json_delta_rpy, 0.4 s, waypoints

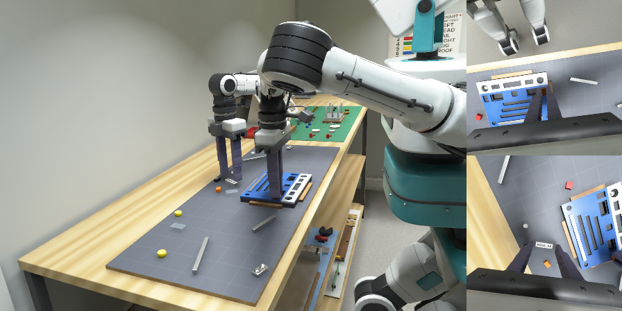R 555 -50 42, 0 0 -100, -78 63 0, 58. L 401 71 45, 0 0 -100, 17 99 0, 11. Base. Camera 258 874 408, 28 -91 -31, -96 -27 -8

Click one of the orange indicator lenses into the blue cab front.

{"right": {"position": {"x": 0.1, "y": 0.4, "z": -12.3}}, "left": {"position": {"x": -0.1, "y": -0.1, "z": -15.3}, "grip": 0.00}, "base": {"forward": -0.2, "left": -0.1, "turn_left": 0.0}}
